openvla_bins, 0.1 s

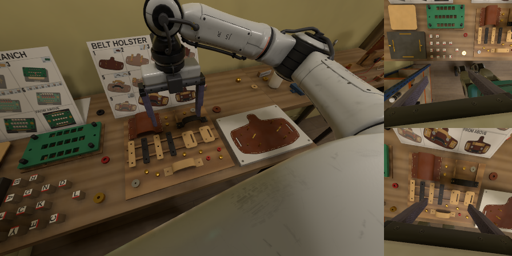R -48 -36 445, 0 62 79, 95 -24 18, 128. L -378 99 126, 0 62 79, 90 -34 27, 128. Base. Head -25 52. Camera 474, 0 -62 -79

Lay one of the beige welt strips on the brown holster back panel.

127 129 128 128 128 128 255 128 128 128 128 128 128 255 128 128 128 128 128
